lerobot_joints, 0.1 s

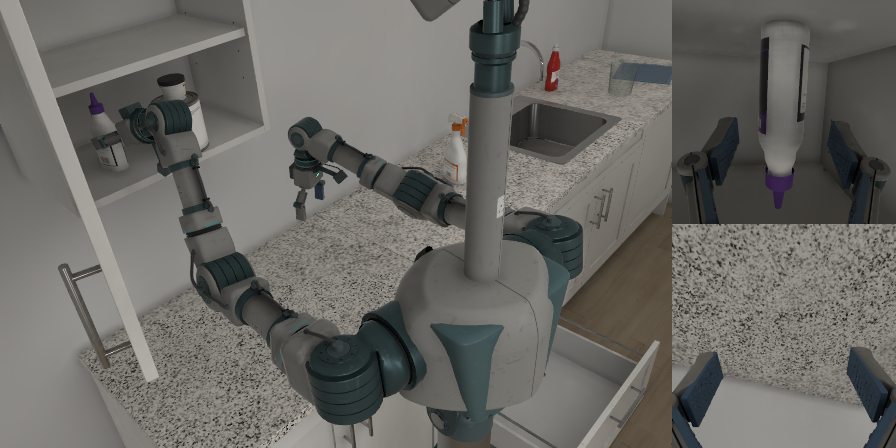R joints 81 1 -38 38 41 -107 -7, 670 -114 1043, 5 3 -100, -49 87 0, 96. L joints 82 4 -8 70 -11 -83 15, 746 291 1370, 90 29 -33, -31 95 -1, 72. Torso joints 560. Base. Camera -462 531 1842, 71 -45 -55, -58 -81 -9
{"right_j1.pos": 81.2, "right_j2.pos": 1.3, "right_j3.pos": -38.1, "right_j4.pos": 38.1, "right_j5.pos": 41.3, "right_j6.pos": -107.2, "right_j7.pos": -6.7, "right_grip.pos": 100, "left_j1.pos": 82.2, "left_j2.pos": 4.3, "left_j3.pos": -7.7, "left_j4.pos": 69.5, "left_j5.pos": -11.2, "left_j6.pos": -83.4, "left_j7.pos": 14.9, "left_grip.pos": 75, "t1.pos": 559.8, "forward.pos": 0.0, "left.pos": 0.0, "turn_left.pos": 0.0}

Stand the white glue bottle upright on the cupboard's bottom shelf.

{"right_j1.pos": 81.3, "right_j2.pos": 1.2, "right_j3.pos": -38.1, "right_j4.pos": 37.9, "right_j5.pos": 41.3, "right_j6.pos": -107.2, "right_j7.pos": -6.7, "right_grip.pos": 100, "left_j1.pos": 80.2, "left_j2.pos": 4.8, "left_j3.pos": -9.3, "left_j4.pos": 79.1, "left_j5.pos": -10.6, "left_j6.pos": -91.3, "left_j7.pos": 15.0, "left_grip.pos": 75, "t1.pos": 559.1, "forward.pos": -0.1, "left.pos": 0.0, "turn_left.pos": 0.0}
